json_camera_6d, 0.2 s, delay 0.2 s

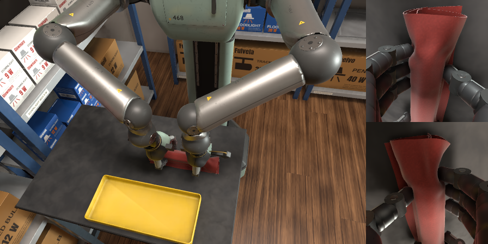R -59 113 890, 22 35 91, 22 -93 31, 34, tips 0 -23 143, 23 19 145, 0 28 147, -23 28 147. L 58 130 865, 11 37 92, -23 91 -34, 34, tips 0 26 144, 23 -24 147, 0 -26 147, -23 -26 147. Base. Camera 796, -8 -61 -79
{"right": {"position": [-0.059, 0.113, 0.890], "rotation": [-0.952, -0.133, 0.277, 0.219, -0.926, 0.308], "gripper": 0.034, "thumb": [0.000, -0.023, 0.143], "index": [0.023, 0.019, 0.145], "middle": [0.000, 0.028, 0.147], "ring": [-0.023, 0.028, 0.147]}, "left": {"position": [0.058, 0.130, 0.865], "rotation": [0.966, 0.181, -0.184, -0.234, 0.912, -0.337], "gripper": 0.034, "thumb": [0.000, 0.026, 0.144], "index": [0.023, -0.024, 0.147], "middle": [0.000, -0.026, 0.147], "ring": [-0.023, -0.026, 0.147]}, "base": [0.000, 0.000, 0.000]}

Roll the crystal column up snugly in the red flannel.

{"right": {"position": [-0.058, 0.115, 0.890], "rotation": [-0.948, -0.154, 0.280, 0.205, -0.965, 0.164], "gripper": 0.019, "thumb": [0.000, 0.006, 0.130], "index": [0.023, 0.007, 0.141], "middle": [0.000, 0.007, 0.140], "ring": [-0.023, 0.008, 0.141]}, "left": {"position": [0.056, 0.133, 0.863], "rotation": [0.970, 0.172, -0.170, -0.201, 0.964, -0.173], "gripper": 0.019, "thumb": [0.000, -0.006, 0.130], "index": [0.023, -0.007, 0.141], "middle": [0.000, -0.006, 0.141], "ring": [-0.023, -0.007, 0.141]}, "base": [0.000, 0.000, 0.000]}
